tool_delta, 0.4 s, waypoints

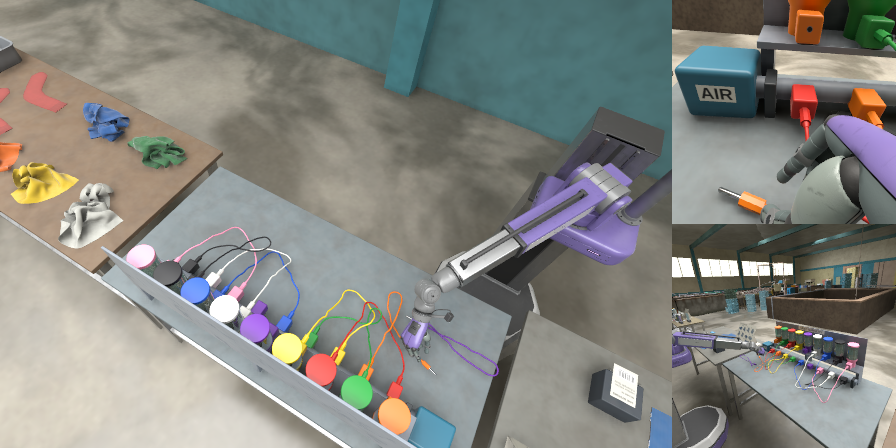R 364 1253 333, 40 85 -35, -74 7 -67, 8, tips 15 28 122, 15 67 123, 7 36 86, -8 32 78, -18 32 70. Base. Camera 1309, 5 83 56, 100 -6 0

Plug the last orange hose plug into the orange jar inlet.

R500504551501501498501t500501500i500500500m500500500r500500500l501500500 B500500500
